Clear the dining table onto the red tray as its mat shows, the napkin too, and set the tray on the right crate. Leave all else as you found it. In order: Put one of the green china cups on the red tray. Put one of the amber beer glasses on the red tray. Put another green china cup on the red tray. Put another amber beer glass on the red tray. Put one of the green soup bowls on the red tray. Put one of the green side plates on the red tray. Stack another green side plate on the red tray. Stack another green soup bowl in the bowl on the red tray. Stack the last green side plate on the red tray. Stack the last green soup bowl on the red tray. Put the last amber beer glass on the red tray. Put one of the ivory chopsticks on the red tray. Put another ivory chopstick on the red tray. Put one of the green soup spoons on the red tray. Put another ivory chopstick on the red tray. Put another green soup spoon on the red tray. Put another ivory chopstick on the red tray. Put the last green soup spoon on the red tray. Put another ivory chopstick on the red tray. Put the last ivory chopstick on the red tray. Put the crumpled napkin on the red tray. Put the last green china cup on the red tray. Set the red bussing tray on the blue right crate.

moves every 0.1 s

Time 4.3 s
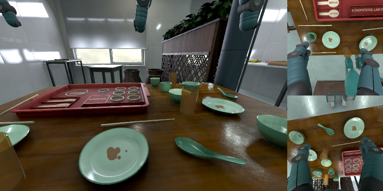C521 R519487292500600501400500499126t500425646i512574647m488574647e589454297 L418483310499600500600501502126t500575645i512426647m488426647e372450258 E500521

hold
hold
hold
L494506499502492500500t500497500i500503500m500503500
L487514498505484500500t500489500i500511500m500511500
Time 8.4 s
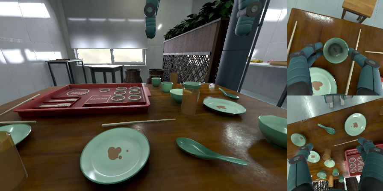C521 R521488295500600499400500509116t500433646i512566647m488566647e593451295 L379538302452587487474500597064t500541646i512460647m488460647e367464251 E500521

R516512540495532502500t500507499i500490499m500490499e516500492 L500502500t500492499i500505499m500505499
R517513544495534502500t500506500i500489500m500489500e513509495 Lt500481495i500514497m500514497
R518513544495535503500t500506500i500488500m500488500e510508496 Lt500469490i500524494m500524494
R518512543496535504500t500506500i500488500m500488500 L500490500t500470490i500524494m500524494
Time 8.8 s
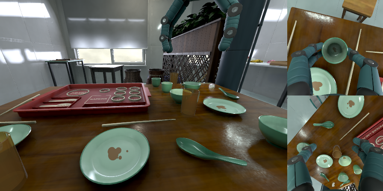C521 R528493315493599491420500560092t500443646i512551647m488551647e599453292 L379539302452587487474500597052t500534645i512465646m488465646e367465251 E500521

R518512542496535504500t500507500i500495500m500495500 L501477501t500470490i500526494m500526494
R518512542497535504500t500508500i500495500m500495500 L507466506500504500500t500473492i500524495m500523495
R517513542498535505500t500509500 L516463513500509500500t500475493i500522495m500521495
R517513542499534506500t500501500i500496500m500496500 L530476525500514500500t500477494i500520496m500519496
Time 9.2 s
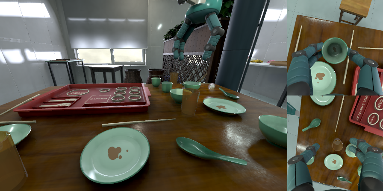C521 R535498334481598491462501593075t500451646i512544647m488544647e602457291 L382526305451587490480500598051t500534645i512466646m488466646e368461252 E500521

R518513542500534506500t500512500i500487499m500487499 L542493535499517500500t500478494i500519496m500518496
R517513542500535506500t500503500i500499500m500499500 L547501539499519500500t500479495i500518497m500517497e523517542
R517513541501535506500t500505500i500498500m500498500 L548502540500519500500t500480496i500517497e527509541
R517512540502535505500t500498500i500506501m500506501 L548501540501519500500m500516497e529503539
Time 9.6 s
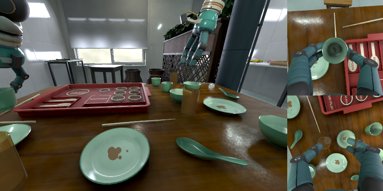C521 R542504353470595503514501599064t500458646i512539646m488539646e603461291 L402525321450587503507501600052t500535645i512466647m488466646e377467269 E500521

R516512540503535505500i500504500m500504500 L548502539501519500500t500481496i500516497e531500536
R516513541504534505500 L547502539501520500500m500515497e532502533
R516511541505534505500 L547501540501520500500i500515497
R516514540505535505500 L546502539500519500500t500482496m500514497
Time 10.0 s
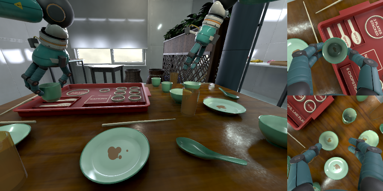C521 R549509371470593523562501578069t500456646i512542647m488542647e602464292 L423525339453587518536501593052t500535645i512466647m488466646e391468284 E500521

R515511541506535504500 L547500540501519500500
R515512541506534503500 L547501539501519500500
R514512539506533502500 L547502539500520500500
R511510532506528501500 L546502539500520499500
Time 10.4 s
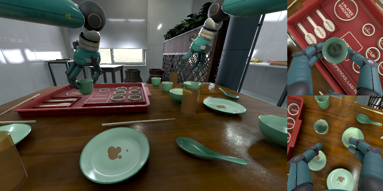C521 R557515390483589543593501536069t500456646i512543646m488543646e595467295 L443526358460587530562501579052t500535645i512466647m488466646e408470294 E500521

R507506524505520501500 L546501539501519499500
R504503513503511500500 L546501540501519500500
L545502538501519500500
L537501531501515499500
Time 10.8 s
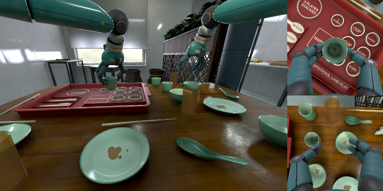C521 R559516396491587549598500517069t500456646i512543646m488543646e590468297 L464527375470587540582501558052t500535645i512466647m488466646e427471301 E500521

L527500523501510499500
L514500513501505500500
hold
hold
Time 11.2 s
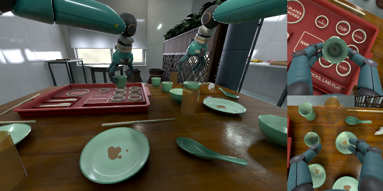C521 R559516396491587549598500518069t500456646i512543646m488543646e590468297 L471527382474587543587501550052t500535645i512466647m488466646e436471302 E500521

hold
B501500500
B508496504
B522490511
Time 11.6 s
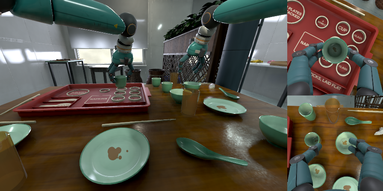C521 R559516396491586550598500518069t500456646i512543646m488543646e590468298 L471527382475586544587500550052t500535645i512466647m488466646e436472302 E500521

B536483518
L501504504499500500500 B544479522
R501503503 B546479522
B541482520
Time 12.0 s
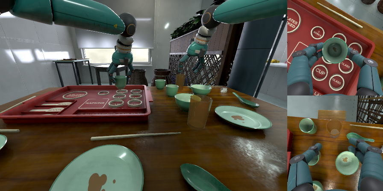C521 R559517396491587549598500518069t500456646i512543646m488543646e590468297 L471527382475587543587501550052t500535645i512466647m488466646e435471301 E500521

B529486515
B514493508
L500497497
hold
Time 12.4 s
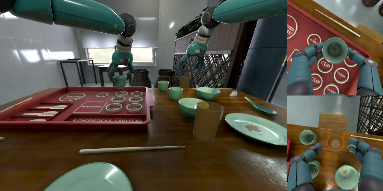C521 R559517396491587549598500518069t500456646i512543646m488543646e590468297 L471527382475587543587501550052t500535645i512466647m488466646e435471301 E500521

hold
hold
hold
hold
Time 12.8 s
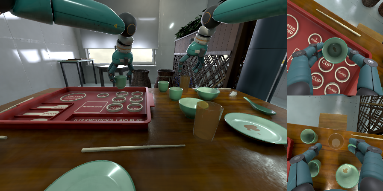C521 R559516396491587549598500518069t500456646i512543646m488543646e590468297 L471527382475587543587500550052t500535645i512466647m488466646e435471302 E500521

hold
hold
hold
R500510507 L500509504500500498500
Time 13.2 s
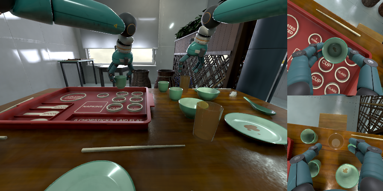C521 R559517397491587549598500518069t500456646i512543646m488543646e590468297 L471527382475587543587500550052t500535645i512466647m488466646e435472302 E500521

R499519512 L501517507500500497500
R498524510 L501522506500500498500
R500523505 L501520504501500498500
R501520501 L500515501
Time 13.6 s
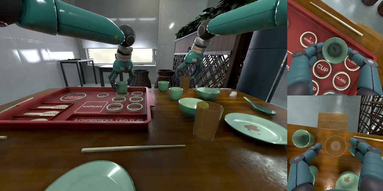C521 R558527400491587549598500518069t500456646i512543646m488543646e583473299 L471536384478587544587497550052t500535645i512466647m488466646e437476301 E500521

R500514500 L500510500
L500505500
R500502500 L500502500
hold
R500501500
hold
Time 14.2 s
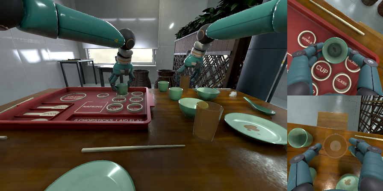C521 R559529400491587549598500518069t500456646i512543646m488543646e583475299 L471538384478587544587497550052t500535645i512466647m488466646e438477301 E500521

hold
Rt500508500i500491500m500491500 Lt500491498i500507499m500507499
R500501500t500512500i500488500m500488500 L500500500t500499500i500500501m500500501
Rt500512500i500488500m500488500 Lt500501500i500499500m500499500
R500502500t500509498i500493499m500493499 L500497500t500502500i500497500m500497500
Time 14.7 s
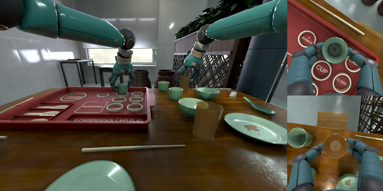C521 R559530400491587549598500518050t500466646i512533647m488533647e583475299 L471538384478587544587497550055t500537645i512464647m488465647e438477301 E500521

Rt500520495i500485497m500485497 L500486500t500503500i500497500m500496500
Rt500522493i500484496m500483496 L501473499500501500500t500508500i500492500m500492500
R500501500t500522493i500483496m500482496 L508467491500507500500t500518500i500485500m500485500
Rt500521494 L516469480500514500500t500523500i500478500m500479500
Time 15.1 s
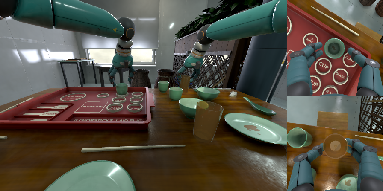C521 R558530401491587549598500518046t500469645i512531646m488532646e583475299 L473528383480587545589497546071t500545646i512457647m488457647e434472302 E500521

Rt500518495i500485497m500484497 L527479468500520501500t500519500i500480500m500480500
R500499500t500517496i500486497m500485497 L535491460500524501500i500487499
R500491500t500516496 L539497456500526500500i500495499
R500480500i500487497m500486497 L539498455500527500500
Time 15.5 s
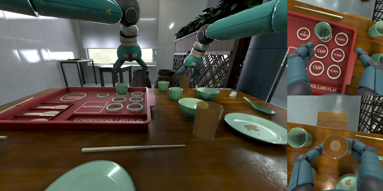C521 R558529400491587549598500518046t500468645i512531646m488532646e583475299 L487522367496587549599497513108t500563646i512438647m488438647e425470300 E500521

R500465501t500516496 L538497455500527501500
R498457500i500488498 L538497455499527501500
R485457497500497500500m500487498 L539497456499526500500
R469465493500494500500e496480502 L539497456500526500500
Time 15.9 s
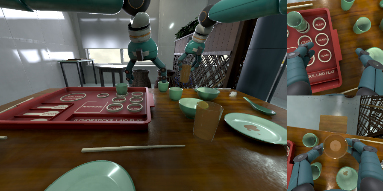C521 R556513400490587549598500519046t500468645i512531646m488532646e583467300 L505521347515587547596498473109t500564646i512438647m488437647e425469300 E500521

R456482490500492500500e492488503 L539497456500527500500
R449498488500492500500t500515497e488498504 L539497456500527500500
R445507487500492500500t500514497e485503504 L539497456500526500500
R445507487500492501500i500489498e482503505 L539497457500526500500
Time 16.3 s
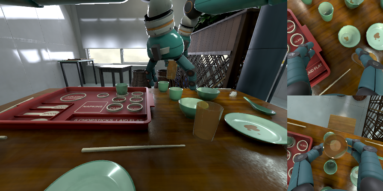C521 R535509395485587548595500531046t500468645i512531646m488532647e579464301 L523520327532587538578499437109t500564646i512438647m488437647e430469301 E500521

R445505486500492501500m500488498 L539496456500527500500
R445505486500492500500t500513497i500490498m500489498 L539497456500527500500
R445506487500492500500 L539497456500526500500
R446507488500492500500i500491498 L539497457500526500500
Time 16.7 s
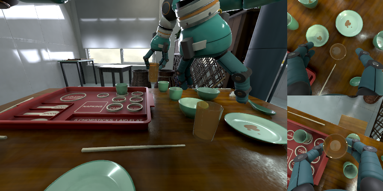C521 R510512389479587545591500542047t500468645i512531646m488532647e568466303 L541518308544587523547500411109t500564646i512438647m488437647e441469302 E500521

R451508488500493501500 L540496457500526499500
R459509490500494501500e474499501 L539496458500526499500
R476509494 L539497458500526500500
R500500500500500500500 L500500500500500500500
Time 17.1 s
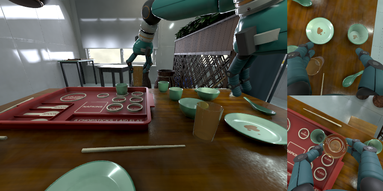C521 R493516384475586543587500550047t500468645i512531646m488532647e557467303 L558517289549587504508500400109t500564646i512438647m488437647e457469301 E500521

R509498501
hold
hold
hold
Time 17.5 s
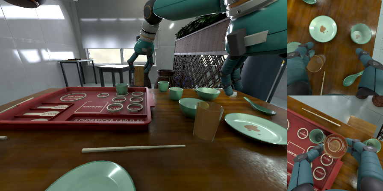C521 R495515385475587543587500549047t500468645i512531646m488532647e559467303 L554517293549587509518500402109t500564646i512438647m488437647e452469302 E500521

L498500501500499500500
L487500508500496500500
L474500516500493500500
L462500524500490500500
